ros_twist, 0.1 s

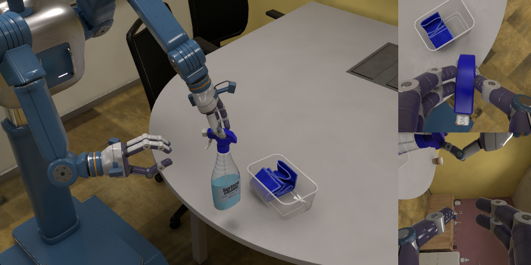R 656 15 375, 57 82 0, 0 0 100, 28, tips 0 -23 145, 12 22 147, -12 22 147. L 652 220 334, 25 26 -93, 66 -75 -3, 18, tips 0 18 144, 12 -16 146, -12 -16 146. Camera 1354 -531 1109, -58 55 -61, 71 71 -3

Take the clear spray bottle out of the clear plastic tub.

right_twist: {linear: {x: 0.000, y: 0.000, z: 0.000}, angular: {x: 0.00, y: 0.00, z: 0.00}}
right_gripper: {position: 0.028}
right_thumb: {thumb_x: 0.000, thumb_y: 0.000, thumb_z: 0.000}
right_index: {index_x: 0.000, index_y: 0.000, index_z: 0.000}
right_middle: {middle_x: 0.000, middle_y: 0.000, middle_z: 0.000}
left_twist: {linear: {x: -0.103, y: 0.134, z: -0.073}, angular: {x: -0.02, y: 0.01, z: -0.30}}
left_gripper: {position: 0.003}
left_thumb: {thumb_x: 0.000, thumb_y: 0.000, thumb_z: 0.000}
left_index: {index_x: 0.000, index_y: 0.000, index_z: 0.000}
left_middle: {middle_x: 0.000, middle_y: 0.000, middle_z: 0.000}
